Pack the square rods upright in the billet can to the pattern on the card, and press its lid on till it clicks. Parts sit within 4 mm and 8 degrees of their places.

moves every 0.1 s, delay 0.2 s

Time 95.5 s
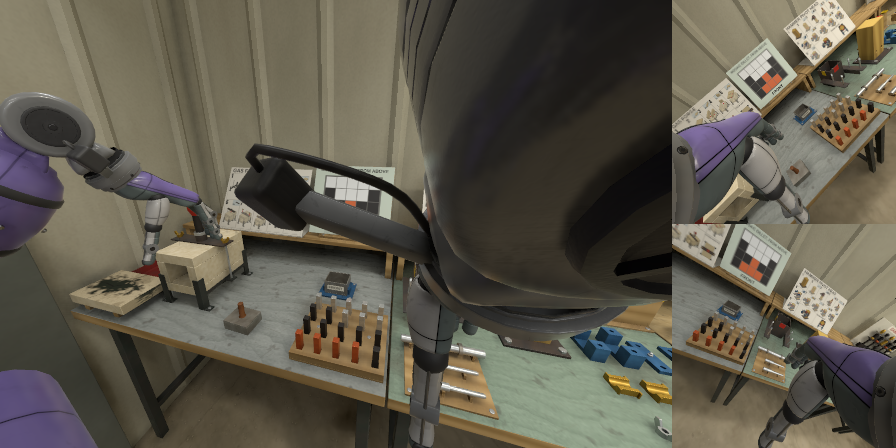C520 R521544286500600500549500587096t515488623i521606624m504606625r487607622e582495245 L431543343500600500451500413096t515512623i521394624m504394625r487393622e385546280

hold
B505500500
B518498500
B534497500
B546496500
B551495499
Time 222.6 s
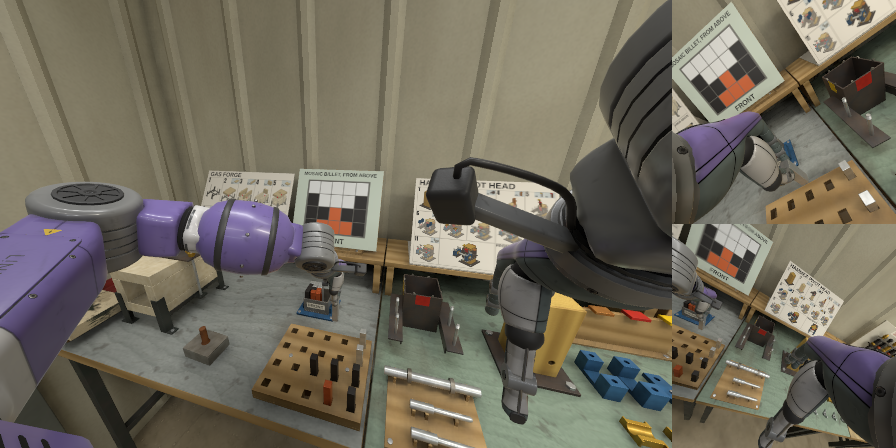C520 R540545291500600500549500587096t515488623i521606624m504606625r487607622e596503236 L498590371500600504480504402002t515466624i516442625m506457566r490459557e426524315

L491500553501499501500
L492498551502499501500
L492500548m500499499r500499499
L493502538
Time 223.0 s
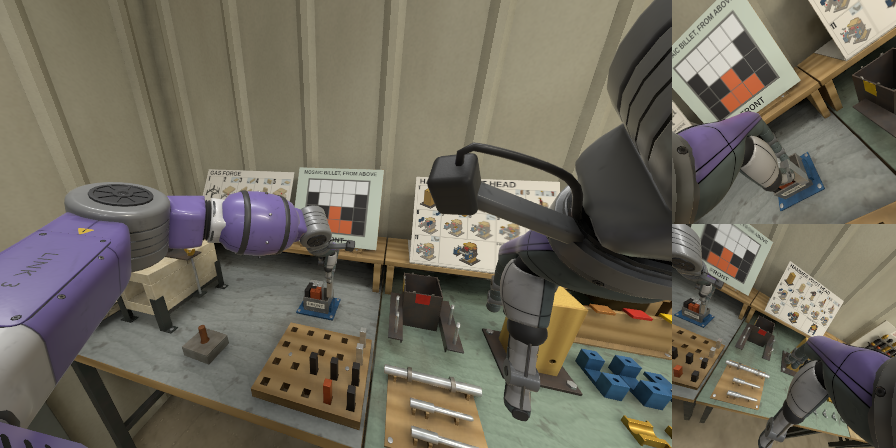C520 R540544291500600500549500587096t515488623i521606624m504606625r487607622e596502236 L494589393498600505480504402002t515466624i516442625m506455564r490458557e434525318

L496503526501500501500
L498502514
L500501505
hold
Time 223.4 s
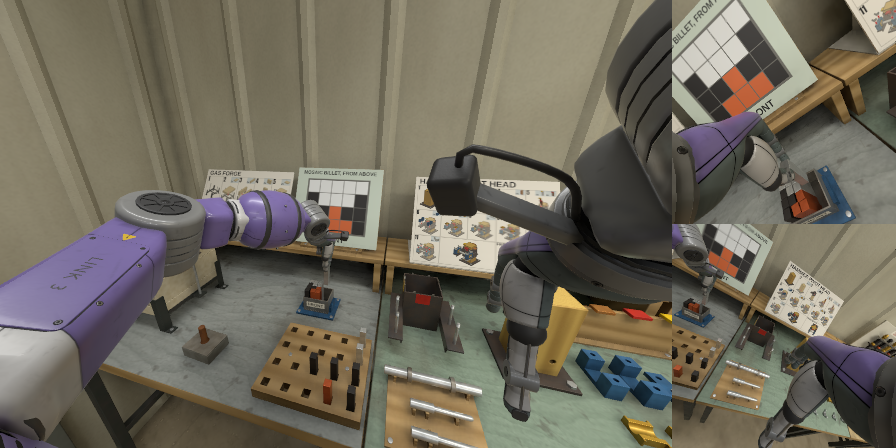C520 R540544291500600500549500587096t515488623i521606624m504606625r487607622e596502236 L492590404497600505480505402002t515466624i516442625m506455563r490457556e442529321

hold
L500514501501498500500
L500529501502497499500
L498537501
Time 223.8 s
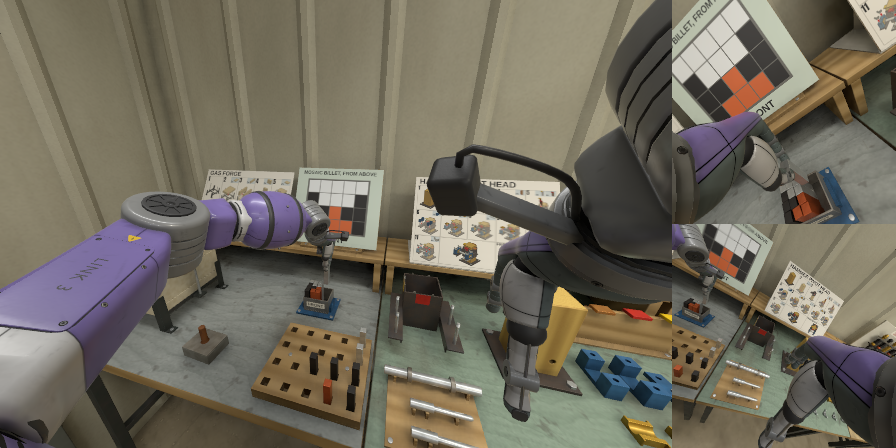C520 R540544291500600500549500587096t515488623i521606624m504606625r487607622e596502236 L492591405497600506481506402002t515466624i516442625m506455563r490457556e442529321

L497533501
L495527501
L495520502501500501500
L497512505
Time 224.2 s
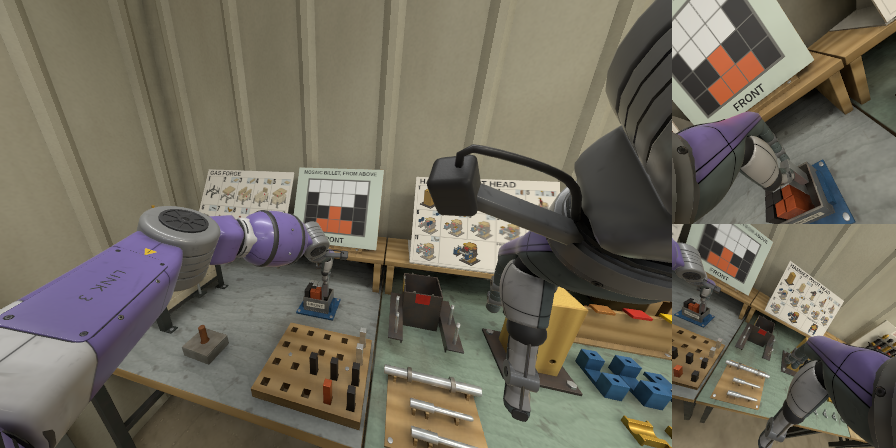C520 R540544291500600500549500587096t515488623i521606624m504606625r487607622e596502236 L491605405497600507483507402002t515466624i516442625m506455563r490457556e443535321

L500506507501500499500t504479492i504520491
L501503505t501493498i501507498
L501502503t500501500i499500500
Lt500502500i496499500
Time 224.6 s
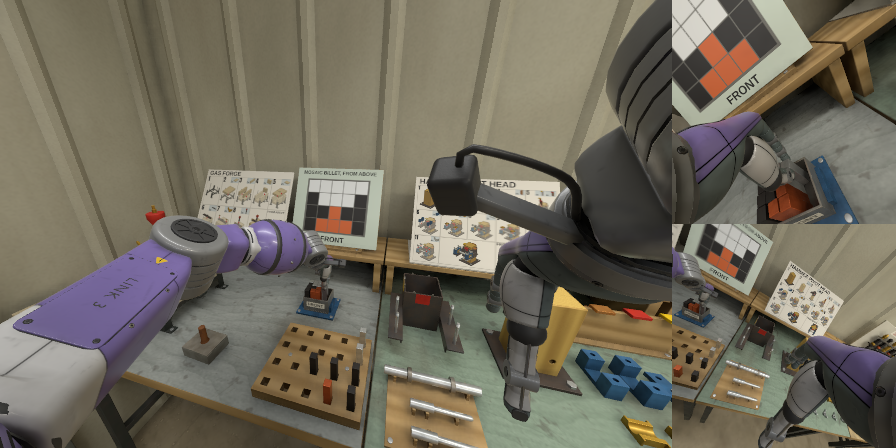C520 R540544291500600500549500587096t515488623i521606624m504606625r487607622e596502236 L490609408498600508483508402003t515466624i520442626m506455563r490457556e445538322

Lt500502500i498499500
Lt500502500i499498500
Lt500505500i499494499m500500502r500501502
Li499493499m500499504r500501505
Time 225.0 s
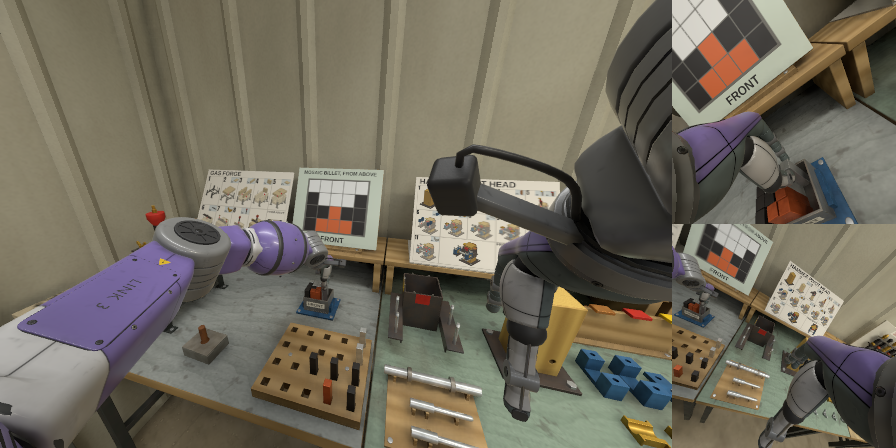C520 R540544291500600500549500587096t515488623i521606624m504606625r487607622e596502236 L491609408498600509483508402007t514469624i515440626m506455563r490457556e446539322

L500496500i500495500m500501505r500501505
L500487500t501501500i500498500m500502507r500501505
L503481493r500501505
L511481480500501499500m500501505r500501505e484485497
